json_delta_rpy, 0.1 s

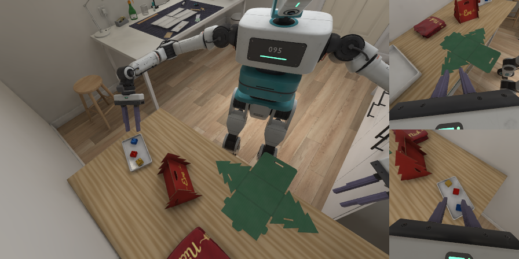R 528 -524 112, 56 23 -80, 31 -95 -5, 44. L 527 334 138, 32 -60 -74, -88 -47 0, 32. Base. Camera 879 31 775, -54 -32 -78, -42 90 -9

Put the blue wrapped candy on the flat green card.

{"right": {"position": {"x": 2.3, "y": -7.6, "z": -13.0}, "rotation": {"roll": -1.5, "pitch": 1.6, "yaw": -2.6}}, "left": {"position": {"x": -1.5, "y": -1.0, "z": -7.8}, "rotation": {"roll": 1.8, "pitch": 1.0, "yaw": 0.0}, "grip": 0.02}}
